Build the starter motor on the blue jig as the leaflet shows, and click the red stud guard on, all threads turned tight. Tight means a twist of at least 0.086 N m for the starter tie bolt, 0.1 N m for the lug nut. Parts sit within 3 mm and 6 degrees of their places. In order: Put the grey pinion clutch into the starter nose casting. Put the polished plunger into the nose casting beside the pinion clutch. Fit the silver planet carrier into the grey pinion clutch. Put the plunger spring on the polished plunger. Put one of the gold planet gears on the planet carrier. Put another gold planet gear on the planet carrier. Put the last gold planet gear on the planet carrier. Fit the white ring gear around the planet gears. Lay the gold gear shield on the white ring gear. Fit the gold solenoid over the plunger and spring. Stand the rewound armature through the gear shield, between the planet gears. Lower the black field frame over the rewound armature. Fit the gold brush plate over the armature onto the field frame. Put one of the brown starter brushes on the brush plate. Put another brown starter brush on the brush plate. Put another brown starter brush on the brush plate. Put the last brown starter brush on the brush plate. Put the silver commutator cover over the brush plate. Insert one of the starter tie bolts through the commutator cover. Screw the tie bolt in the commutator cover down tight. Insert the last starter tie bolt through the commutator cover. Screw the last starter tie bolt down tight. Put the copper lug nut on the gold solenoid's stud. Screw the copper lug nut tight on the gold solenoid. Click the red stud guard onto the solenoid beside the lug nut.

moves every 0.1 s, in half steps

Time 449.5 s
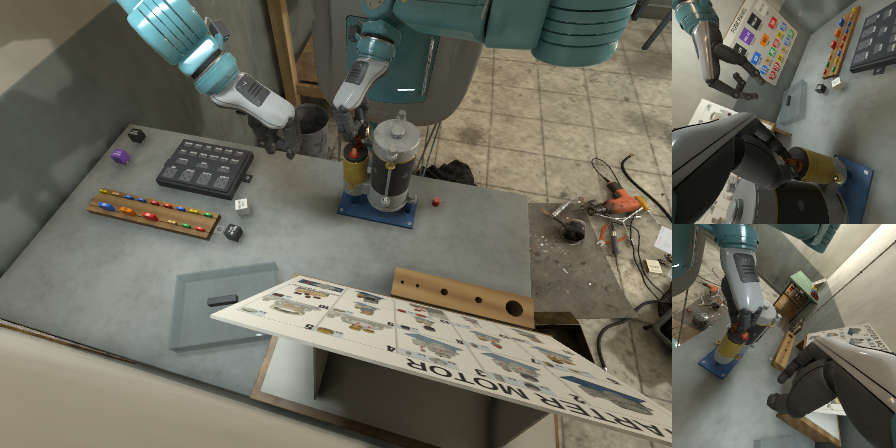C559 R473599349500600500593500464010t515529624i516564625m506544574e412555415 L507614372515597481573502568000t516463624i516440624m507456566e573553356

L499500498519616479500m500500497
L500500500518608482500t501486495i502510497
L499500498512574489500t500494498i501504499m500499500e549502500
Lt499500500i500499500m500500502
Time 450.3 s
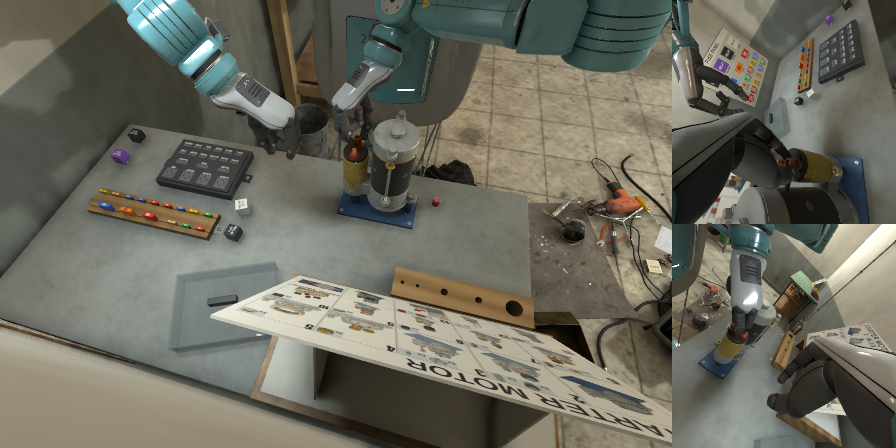C559 R473599349500600500593500464010t515529624i516564625m506544574e412555415 L507614372514597481586497551003t516466624i516438625m507456566e582554354

L498498501482384522500t500493498i500503499m500500508e378492526
L498498501481390521500t501487496i501509497m500500505e377480540
L498498501483422515500t502483494i502514495m500499499
Lt502485495m500500497
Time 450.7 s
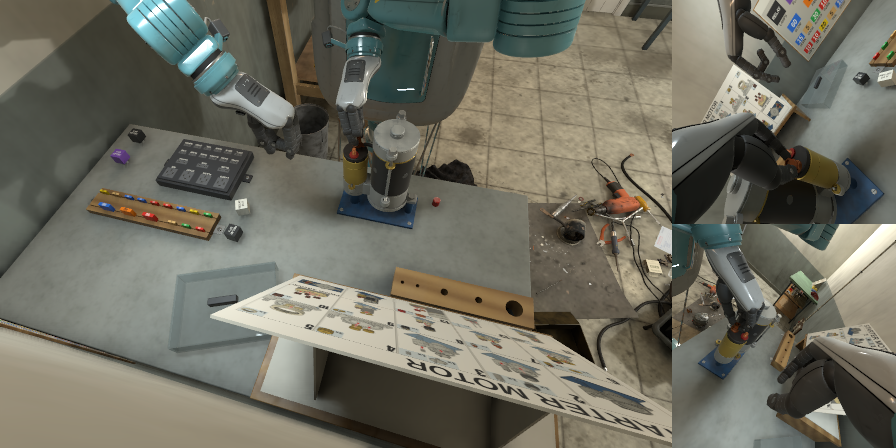C559 R473599350500600500593500464010t515529624i516564625m506544574e412555415 L506614372514597480527516595000t514463624i516440624m507456569e561552360

L501498497503518496500m500500497e514472502
L501498497511564486500i502511497m500500497
L501498497515596481500
L501500497518614478500t503486495m500500497
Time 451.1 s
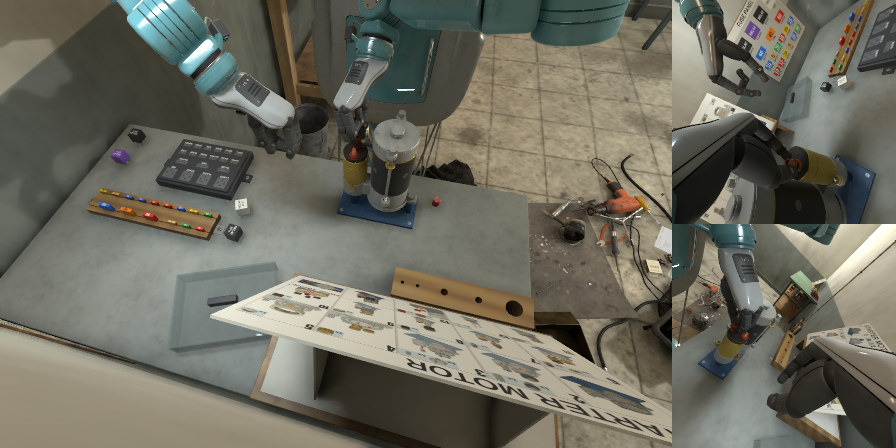C559 R473599349500600500593500464010t515529624i516564625m506544574e412555415 L507614372515597481569504572000t515463624i516440624m507456566e570548358

L501498497519616479500
L500498500519612479500m500499498
L498498501515588486500t500492497i500506498m500500499e559504497
L498498501508546494500t499499500i500501500m500500501
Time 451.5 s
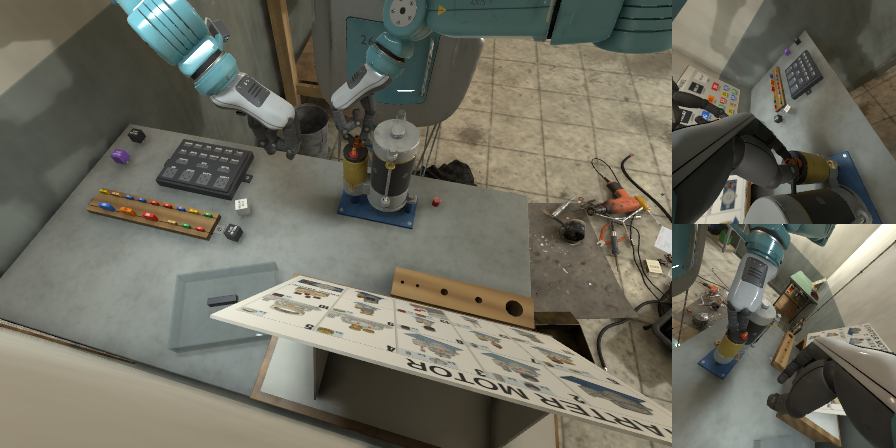C559 R473600349500600500593500464010t515529624i516564625m506544574e412556415 L507614372514597481599488512001t516464624i516440624m507456564e589549355

L500500500499494503500t499501500i500499500e501514497
L500500500490442512500t500501500i501498500e467522497
L499502503484404517500
L498502501481386521500t500501500i500499500
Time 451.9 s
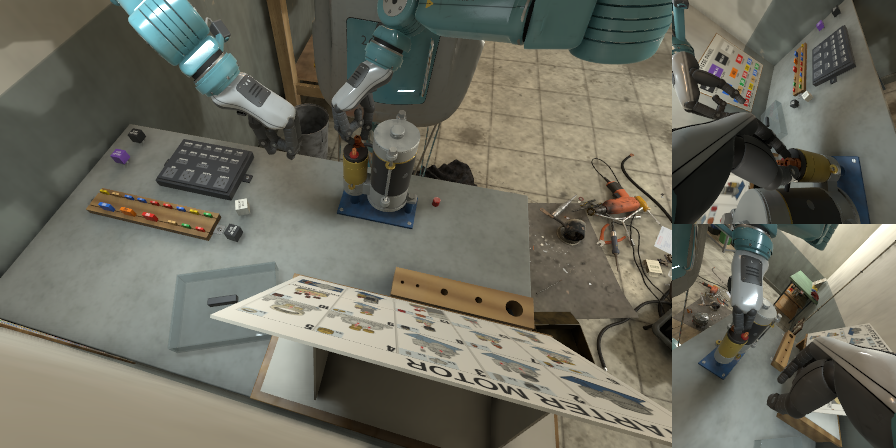C559 R473599349500600500593500464010t515529624i516564625m506544574e412556415 L507615372515597481584498554004t516466624i517438624m507456565e583552354

L497498499480382523500t500496500i499496501m499501509e381492522
L498498501480386523500t500496499i499500500e380486534
L498498501482408518500t501489497i500507498m500500504
Lt501485495i501514496m500500497e451518514
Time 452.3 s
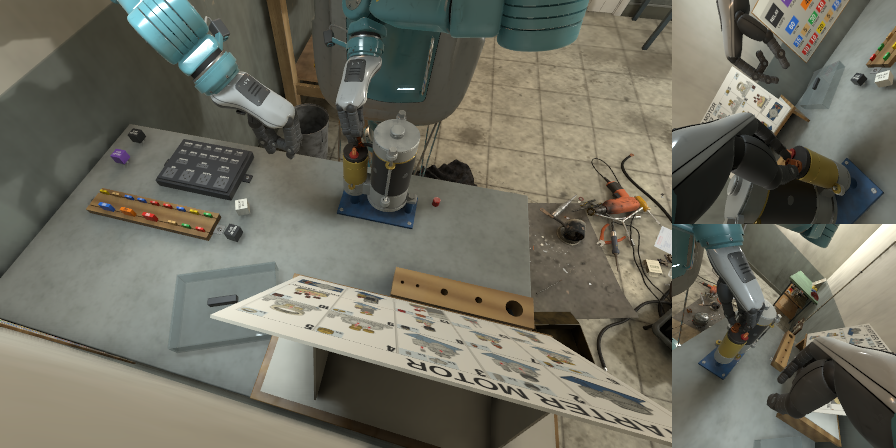C559 R473599350500600500593500464010t515529624i516564625m506544574e412555415 L506614372515597480528515595000t515463624i516439624m506457572e561551360

L501500497499504498500t502486495m500500497e499494503
L501500497508552489500t503485495i502511497m500500497e547462492
L501500497513588482500m500500497
L501500497518610478500t502485495m500500497
